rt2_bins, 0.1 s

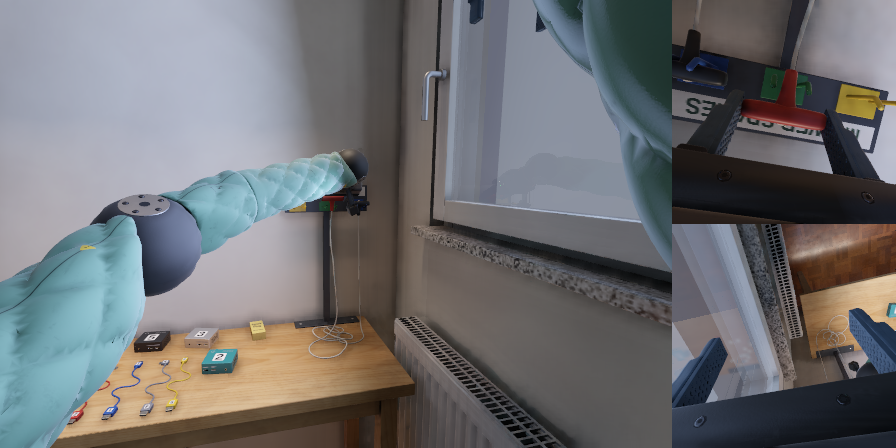R 618 -410 1532, 0 0 -100, 0 100 0, 110. L 1107 -237 1229, 91 1 -40, 0 100 1, 69. Camera 152 -24 1285, 96 -23 -14, -23 -97 0

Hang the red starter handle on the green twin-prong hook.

0 128 128 128 128 128 128 0 134 128 125 128 128 128 118
